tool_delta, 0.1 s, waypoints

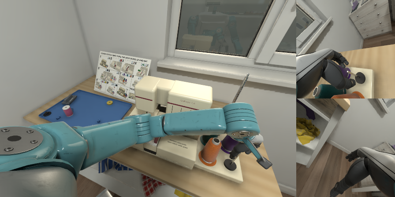R 441 663 -141, 0 100 0, 68 0 74, 96, tips 15 -12 123, 21 106 124, 4 106 125. L 322 418 239, 1 100 0, -92 1 -39, 49, tips 15 -14 124, 24 -79 125, 7 -78 125. Base. Head 43 37. Camera 1341, 0 60 80, 100 0 0

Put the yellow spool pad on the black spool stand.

R500500500 L489501433499500501499t500501500i500501500m500500500 B500501500 E498500
